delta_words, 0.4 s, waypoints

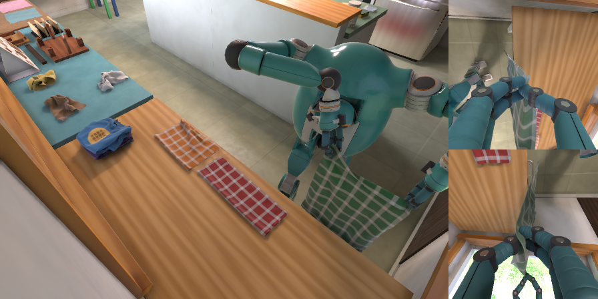R 347 656 573, 18 88 -44, 73 17 66, 0, tips 0 -5 146, 12 2 146, -12 6 148. L 517 656 385, -21 97 -10, -72 -23 -65, 0, tips 0 3 142, 12 -5 145, -12 -5 145. Base. Camera 1761, 0 74 67, 100 0 0

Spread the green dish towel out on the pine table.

R left 30 down 10 near 30 tipaway 0t500531479i500477486m500472484 L left 30 down 10 near 30 tipaway 0t500481488i500518490m500519489 B500500500
